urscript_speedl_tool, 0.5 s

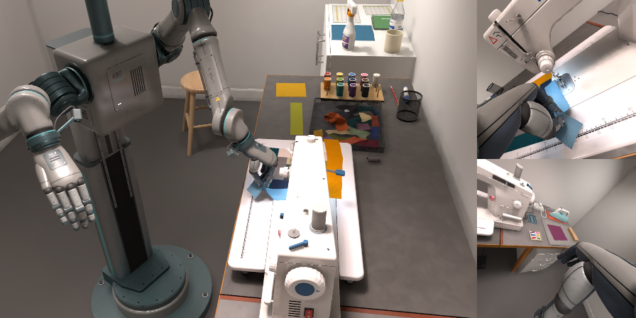R -358 625 718, 0 100 0, 60 0 -80, 93, tips 15 -10 122, 21 103 119, 4 105 123, -13 105 119, -28 101 98. L 37 826 1025, -9 100 -1, -99 -9 -6, 0, tips 18 -45 121, 21 -60 122, 4 -50 124, -13 -50 119, -27 -52 107. Camera 1709, -2 58 81, 100 4 0

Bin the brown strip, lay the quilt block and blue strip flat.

speedl(in_tool([0.000, 0.000, 0.000, 0.00, 0.00, 0.00]), a=5) # right
rq_move(0) # right
set_thumb([0.000, 0.000, 0.000]) # right
set_index([0.000, 0.000, 0.000]) # right
set_middle([0.000, 0.000, 0.000]) # right
set_ring([0.000, 0.000, 0.000]) # right
set_little([0.000, 0.000, 0.000]) # right
speedl(in_tool([0.000, -0.007, 0.064, 0.18, -0.01, -0.01]), a=5) # left
rq_move(255) # left
set_thumb([0.000, 0.000, 0.000]) # left
set_index([0.000, 0.000, 0.000]) # left
set_middle([0.000, 0.000, 0.000]) # left
set_ring([0.000, 0.000, 0.000]) # left
set_little([0.000, 0.000, 0.000]) # left
